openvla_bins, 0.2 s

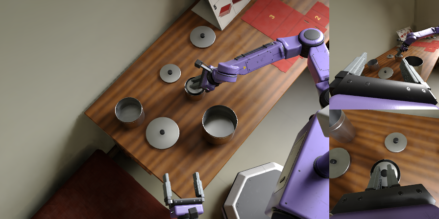R 126 -109 1552, -53 15 84, 26 -91 33, 19. L 53 220 1177, -14 -89 44, 94 2 33, 94. Camera 1495, -7 -36 -93

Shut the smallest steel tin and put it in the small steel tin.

129 130 133 128 128 128 0 128 128 128 128 128 128 255
